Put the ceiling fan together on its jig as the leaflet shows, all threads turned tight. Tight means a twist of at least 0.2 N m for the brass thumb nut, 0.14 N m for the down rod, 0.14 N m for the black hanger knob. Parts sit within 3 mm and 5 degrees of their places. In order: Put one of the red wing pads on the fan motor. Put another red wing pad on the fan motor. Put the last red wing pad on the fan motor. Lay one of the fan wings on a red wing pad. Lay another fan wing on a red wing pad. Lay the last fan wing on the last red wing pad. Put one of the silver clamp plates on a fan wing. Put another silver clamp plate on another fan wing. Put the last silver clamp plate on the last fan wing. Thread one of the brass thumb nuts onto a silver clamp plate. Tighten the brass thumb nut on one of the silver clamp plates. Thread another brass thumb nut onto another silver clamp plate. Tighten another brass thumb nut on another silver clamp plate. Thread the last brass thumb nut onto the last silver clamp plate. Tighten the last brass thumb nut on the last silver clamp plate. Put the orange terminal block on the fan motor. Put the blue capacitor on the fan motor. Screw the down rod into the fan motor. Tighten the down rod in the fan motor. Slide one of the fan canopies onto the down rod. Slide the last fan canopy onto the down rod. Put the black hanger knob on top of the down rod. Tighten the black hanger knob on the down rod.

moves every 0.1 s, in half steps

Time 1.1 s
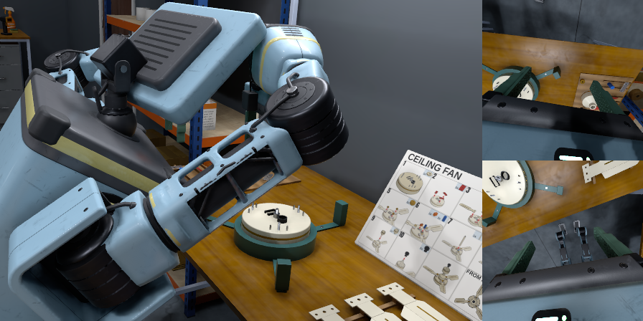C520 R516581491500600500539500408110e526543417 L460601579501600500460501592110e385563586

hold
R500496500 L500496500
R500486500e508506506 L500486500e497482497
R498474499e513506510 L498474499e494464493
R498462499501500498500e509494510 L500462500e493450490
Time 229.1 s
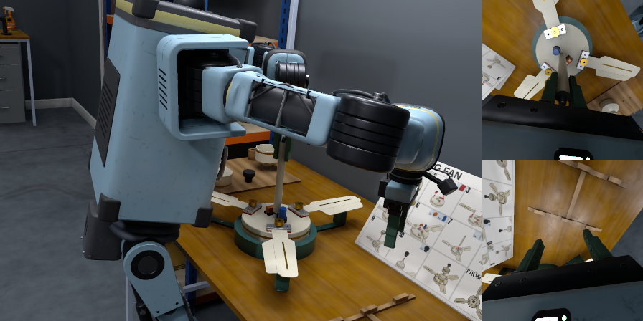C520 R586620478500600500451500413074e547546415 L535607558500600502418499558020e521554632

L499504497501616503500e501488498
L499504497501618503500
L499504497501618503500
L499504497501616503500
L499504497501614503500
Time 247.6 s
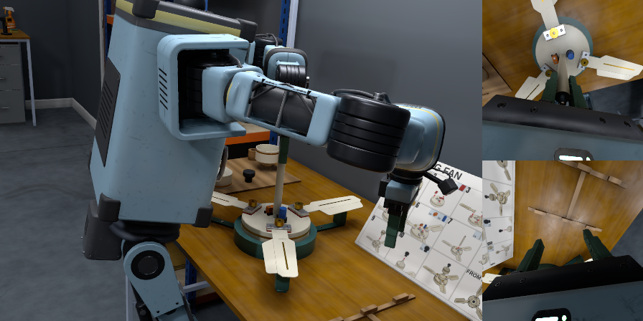C520 R586620478500600500451500413074e547546415 L535608558500600501488501401020e521547632

L496500498501614503500e502492495
L496500498501614503500
L496500498501614503500
L496500500501584503500
L496500500501538503500
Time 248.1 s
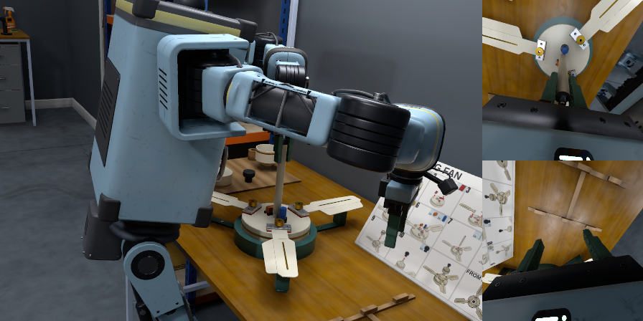C520 R586620478500600500451500413074e547546415 L535608557500600501415501448020e521546632

hold
hold
L497500501502452501510
L497500501502406501509e502498496
L498500499502388501500
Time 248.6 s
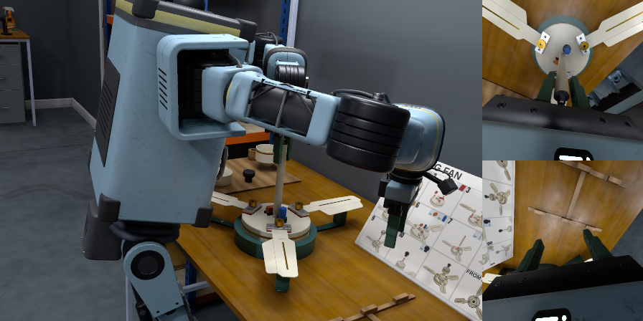C520 R586620478500600500451500413074e547546415 L535608557500600502444501417029e521546632

L500500500502386501500
L500500500502386501500
L500500500501386498500e500500500
L500500500501386498500
L500500500501386498500
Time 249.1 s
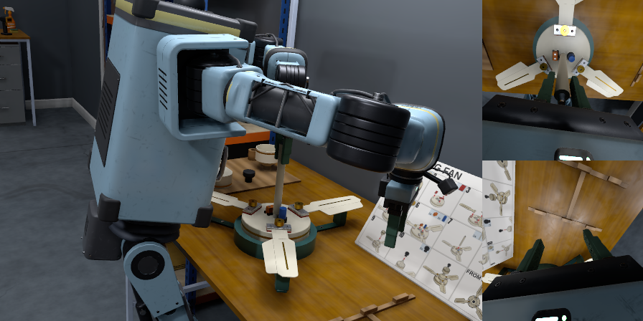C520 R586620478500600500451500413074e547546415 L535608557500600502546502411029e521547632

L500502500500386500500
L500500500500386500500e500502500
L500500500501388498500
L500500500503386499500
L500500500500386500500
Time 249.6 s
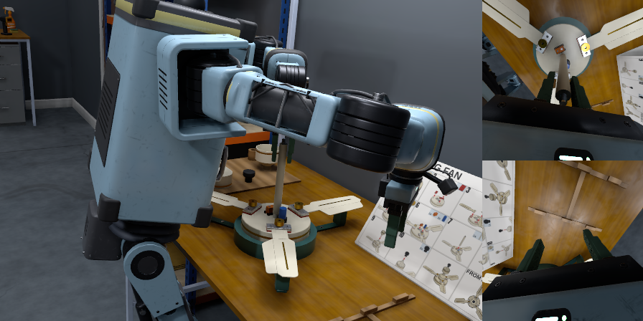C520 R586620478500600500451500413074e547546415 L535608557499600502600501498029e521549632

L500500500501386498500
L500500500501388498500e500500500
L500500500500386500500
L500500500500386500500
L500500500501386498500
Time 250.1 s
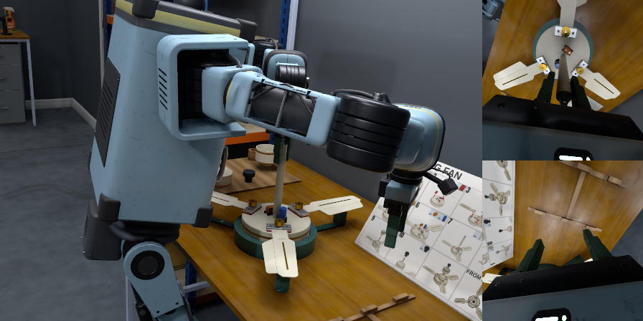C520 R586620478500600500451500413074e547546415 L535608557500600502550499587029e521551632

L500500500501386498500e501504498
L500500500500386500500
L500500500500386500500
L500500500501386498500
L500500500501386498500e498504499
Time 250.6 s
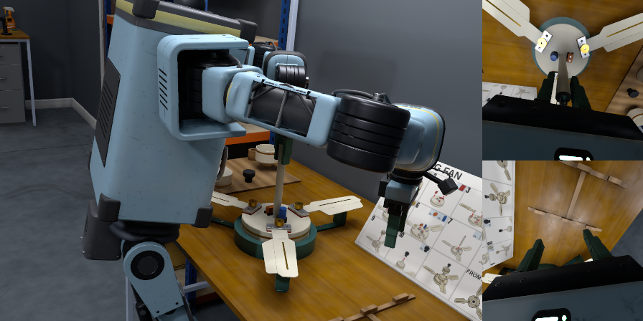C520 R586620478500600500451500413074e547546415 L534608557500600502448498585029e521553632

L500500500500388500500
L502500501500394500479
L500502500500462500500
L500500500500552500500
L500500500499602502500
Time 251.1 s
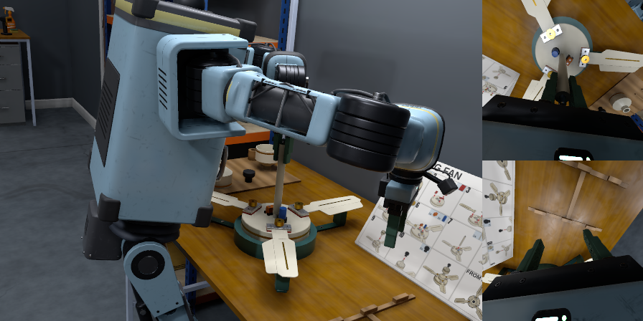C520 R586620478500600500451500413074e547546415 L535608558500600501428499570020e520554632

L500500500501614503500e503484499
L501500498501616503500
L501500498501614503500
L501500498501612503500
L501500498501614503500
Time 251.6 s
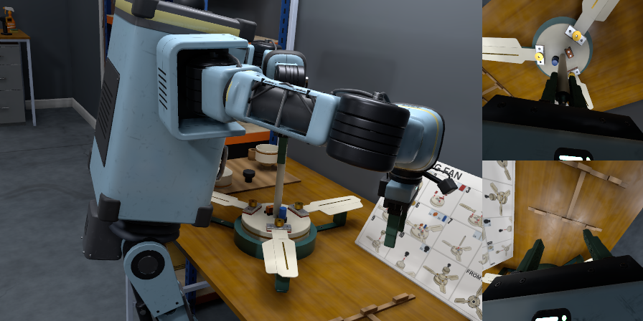C520 R586620478500600500451500413074e547546415 L535608558500600501527499596020e520552633

L501500498501614503500e503488497
L499500497501614503500
L499500497501614503500
L499500497501614503500
L499500497501614503500
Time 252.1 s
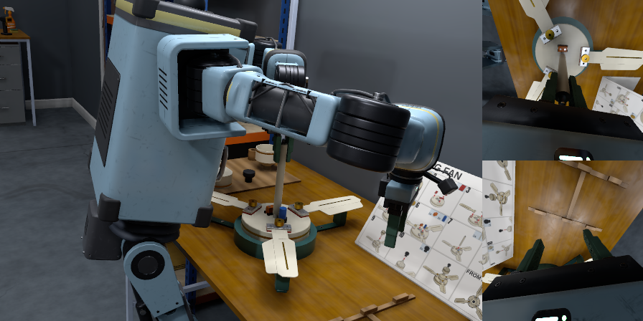C520 R586620478500600500451500413074e547546415 L535608558500600501597499523020e521550633

L499500497501614503500e503488493
L499500497501614503500
L497500497501614503500
L497500497501614503500
L497500497501614503500
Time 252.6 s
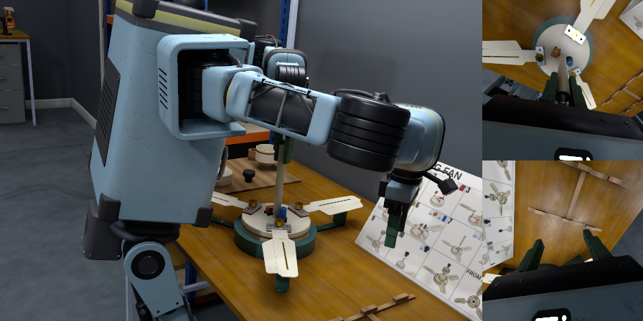C520 R586620478500600500451500413074e547546415 L535608558500600501567501425020e521548633

L497500497501614503500e503490493
L497500497501614503500
L497500497501614503500
L496500498501614503500
L496500498501614503500
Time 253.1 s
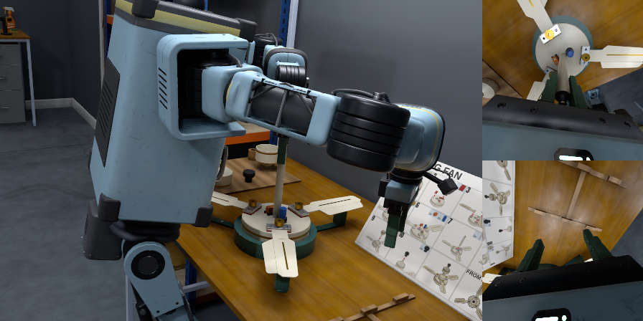C520 R586620478500600500451500413074e547546415 L535608558500600501468501405021e521547632

L499500497502618501500e502490495
L499500497500616500500
L499500497500588500500
L499500497500542500500
hold
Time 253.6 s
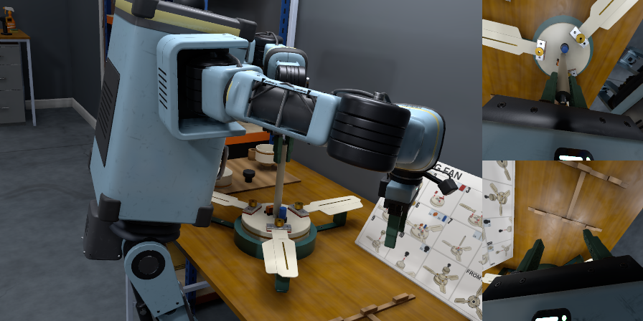C520 R586620478500600500451500413074e547545415 L535608558500600502414501449020e521546632

hold
L499500497500516500500
L499500497499528502500
L498500499499522502500
L498500499500512500500
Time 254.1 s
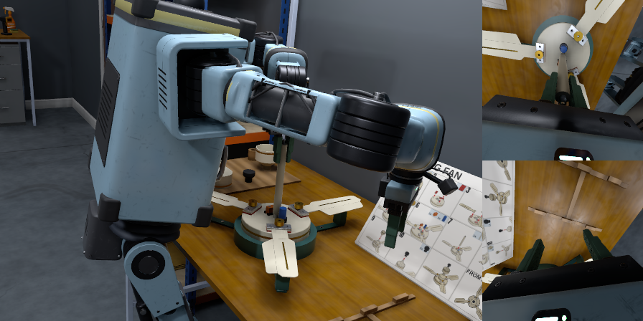C520 R586620478500600500451500413074e547545415 L535608558500600502409501459020e521546632

hold
hold
L498500499500502500510
hold
hold
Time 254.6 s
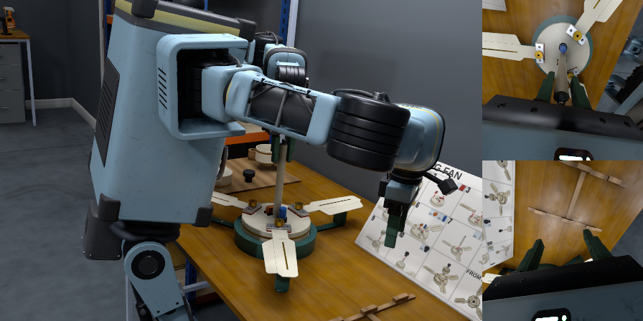C520 R586620477500600500451500413074e547545415 L534608557500600502408501461030e521546632

hold
L500486500
L500460500
L503438499
L501428498
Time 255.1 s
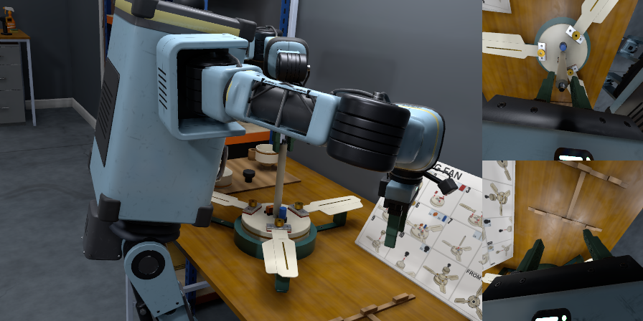C520 R586620478500600500451500413074e547545415 L535598557500600502408501461030e521542632

L501430503498488499500e496454505
L501440507496466498500
L501458513496446498500
L497476523496434498500
L495496531498428499503
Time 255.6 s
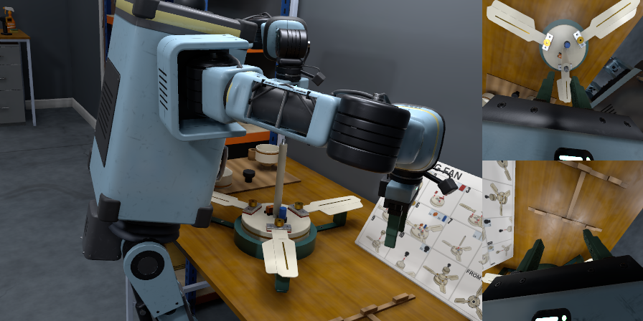C520 R586620478500600500451500413074e547546415 L534586561502600499433500426030e518533636

L496504533500424500500e478490530
L498510534500424500500e478490530
L497514536499426497500
L494518537499428497500
L495516535501432498500
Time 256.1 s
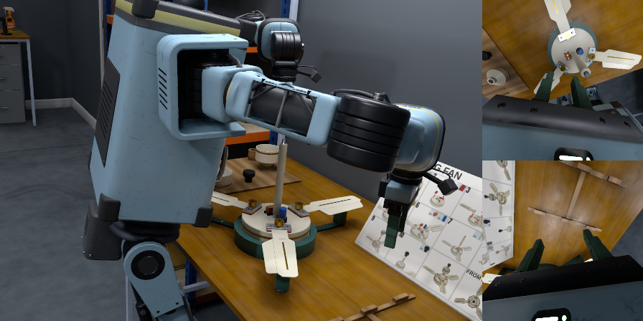C520 R586620478500600500451500413074e547546415 L533590571504600500496500400033e512532645

L497516531501440498500
L497516527502446496500
L495516531502442496503e483496519
L493518536502434496500
L490520542502428495500
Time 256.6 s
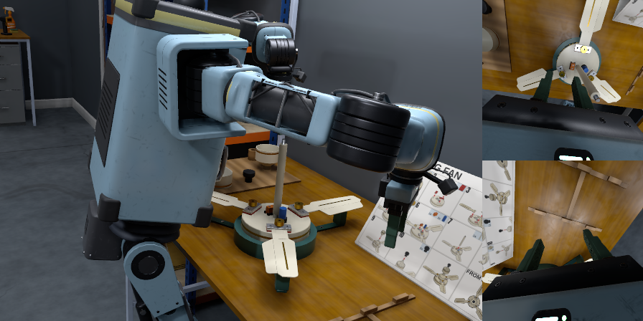C520 R586620477500600500451500413074e547546415 L532595580506600504552500415036e507533650

L488522543504426495500
L487522544506426496500
L485522544506426496500
L482522545508426497500e482500516
L480522546510426498500
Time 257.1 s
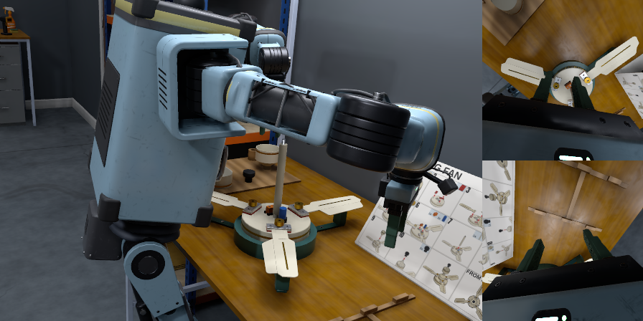C520 R586619478500600500451500413074e547546415 L527601592504599514595501468036e502535656

L477520547510424498503
L475522546509424500500
L482516536509442500500
L491508516506472501500
hold
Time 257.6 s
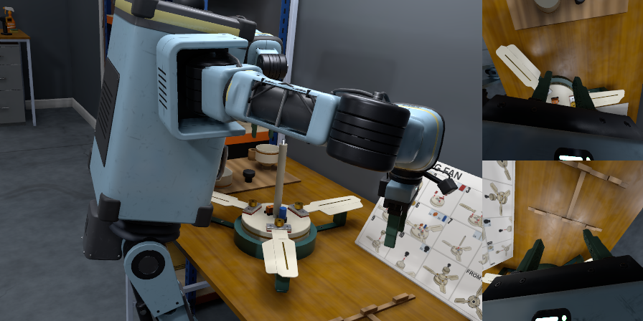C520 R586620478500600500451500413074e547545415 L523605601496598521599500516039e498537660

hold
hold
hold
hold
L489508519504470502500
L476518540507438503500e479506517
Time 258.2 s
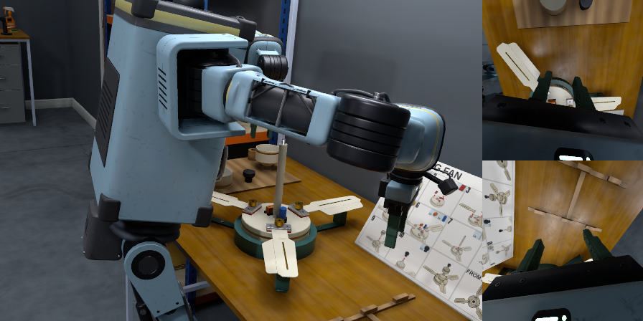C520 R586620477500600500451500413074e547545415 L521606603492597522595501531039e497537660

L471522546511426505500
L469520545513426506500
L467518544511426509500
L468520543509426510503
L467520540509426510500
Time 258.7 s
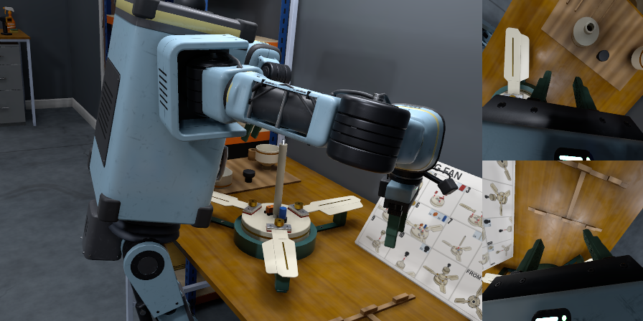C520 R586620478500600500451500413074e547546415 L512611615470594518552501585042e488541667

L467520540508428512500e454510523
L468518536505432513500e453508523
L472518533502436514500e449512521
L471518531502438516500e447514520
L471516531500436515500
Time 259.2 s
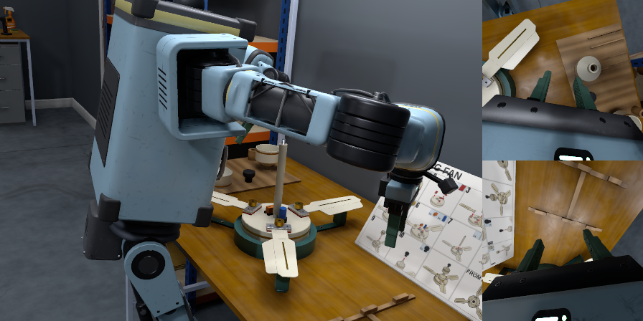C520 R586619478500600500451500413074e547545415 L504616625453588496491500600042e475544673

L471520531498432514500
L472520533495430515503
L474520534493428516500
L475520531491428516500
L478520530489428515500
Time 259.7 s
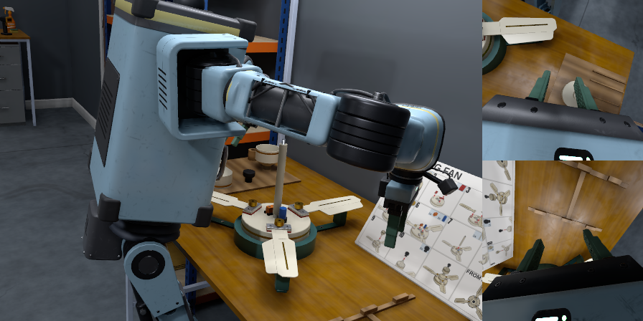C520 R586620478500600500451500413074e547546415 L496622634456579457430500572045e455549677

L480520530485430513500
L482522531484430511500
L483522532483428510500
L486522531480428506500
L489526530479428504503
